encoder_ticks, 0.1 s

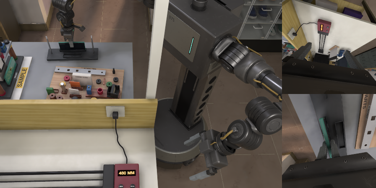R joints 101 72 -122 96 -69 2 148, 428 -558 75, 0 0 -100, 57 82 0, 13. L joints 148 75 -123 108 -72 21 95, 498 454 383, 47 -33 -82, 57 82 0, 110. Torso joints 746. Base. Camera 867 605 1226, -38 -44 -81, -79 61 4
3201,2864,664,3135,1266,2066,3729,13,3732,2896,651,3280,1231,2292,3124,110,746,0,0,2048

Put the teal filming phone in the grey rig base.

3201,2865,664,3137,1268,2063,3731,22,3732,2896,651,3280,1231,2292,3124,110,746,0,0,2048
